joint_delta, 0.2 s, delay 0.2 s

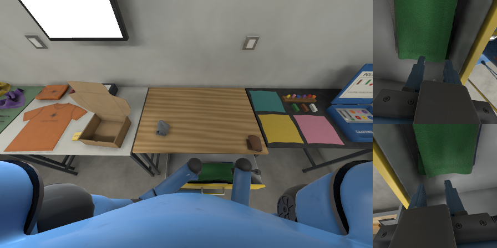R joints 20 -23 114 -10 -86 -109, 280 -330 749, 1 -20 -98, 100 0 1, 37. L joints -53 -5 99 -1 -94 -37, 279 -41 746, 1 1 -100, -100 0 -1, 37. Torso joints 688. Base. Head 0 56. Camera 102 0 1601, 56 0 -83, 0 -100 0

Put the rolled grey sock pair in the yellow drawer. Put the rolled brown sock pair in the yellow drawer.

R498500528502480522503 L502491539491483514503 B500500500
